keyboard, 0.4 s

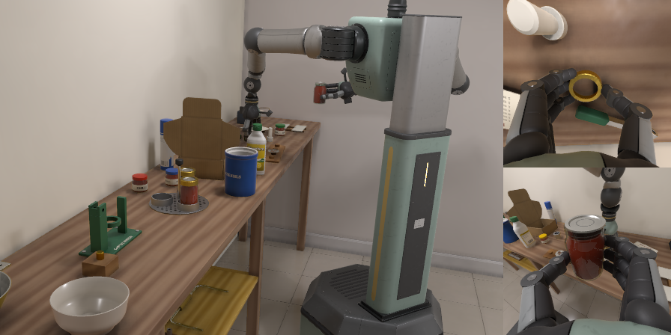R 314 366 2285, -96 20 -19, -19 0 98, 47, tips 0 -33 145, 23 31 147, 0 31 147, -23 31 146. L 17 571 2323, 0 100 -1, -40 -1 -92, 46, tips 0 30 144, 23 -24 145, 0 -34 147, -23 -26 145. Base. Camera 590, 1 29 96, 100 -4 0

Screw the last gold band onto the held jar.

R> x15 L> r33 x15 thumb 0 -2 0 index 0 3 0 middle 0 4 -1 ring 0 3 -1
